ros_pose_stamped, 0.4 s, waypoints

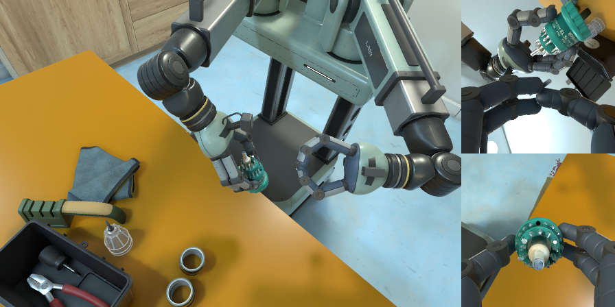R 566 263 159, -32 56 -77, 87 50 0, 40, tips 0 -29 146, 12 28 147, -12 28 147. L 532 331 220, 64 -77 -5, 53 48 -70, 0, tips 0 7 129, 12 -4 130, -12 -4 130. Camera 846 456 629, -47 -42 -78, -71 71 5
right_pose: {position: {x: 0.5662, y: 0.2633, z: 0.1592}, orientation: {x: -0.470, y: -0.814, z: -0.173, w: 0.294}}
right_gripper: {position: 0.0395}
right_thumb: {thumb_x: 0.0000, thumb_y: -0.0286, thumb_z: 0.1456}
right_index: {index_x: 0.0115, index_y: 0.0281, index_z: 0.1466}
right_middle: {middle_x: -0.0115, middle_y: 0.0278, middle_z: 0.1467}
left_pose: {position: {x: 0.5315, y: 0.3312, z: 0.2197}, orientation: {x: 0.038, y: 0.723, z: -0.507, w: 0.467}}
left_gripper: {position: 0.0000}
left_thumb: {thumb_x: 0.0000, thumb_y: 0.0069, thumb_z: 0.1288}
left_index: {index_x: 0.0115, index_y: -0.0040, index_z: 0.1302}
left_middle: {middle_x: -0.0115, middle_y: -0.0038, middle_z: 0.1297}

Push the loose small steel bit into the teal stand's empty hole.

right_pose: {position: {x: 0.5664, y: 0.2579, z: 0.1624}, orientation: {x: -0.455, y: -0.819, z: -0.171, w: 0.306}}
right_gripper: {position: 0.0246}
right_thumb: {thumb_x: 0.0000, thumb_y: -0.0177, thumb_z: 0.1430}
right_index: {index_x: 0.0115, index_y: 0.0198, index_z: 0.1449}
right_middle: {middle_x: -0.0115, middle_y: 0.0188, middle_z: 0.1447}
left_pose: {position: {x: 0.5594, y: 0.2791, z: 0.2059}, orientation: {x: 0.076, y: 0.718, z: -0.544, w: 0.427}}
left_thumb: {thumb_x: 0.0000, thumb_y: 0.0054, thumb_z: 0.1273}
left_index: {index_x: 0.0115, index_y: -0.0015, index_z: 0.1291}
left_middle: {middle_x: -0.0115, middle_y: -0.0028, middle_z: 0.1288}
